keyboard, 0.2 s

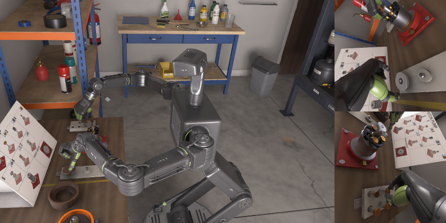R -423 927 1303, -18 97 19, -50 7 -86, 2, tips 15 35 124, 16 61 125, 7 44 70, -10 40 62, -21 40 56. L -406 926 955, -38 90 -22, 49 0 -87, 47, tips 15 -5 125, 15 -89 126, 6 -44 75, -10 -40 66, -22 -39 60. Base. Camera 992, 3 54 84, 100 -6 0

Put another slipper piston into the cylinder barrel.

R> x2 middle 0 0 -2 ring 0 0 -2 little 0 0 -2
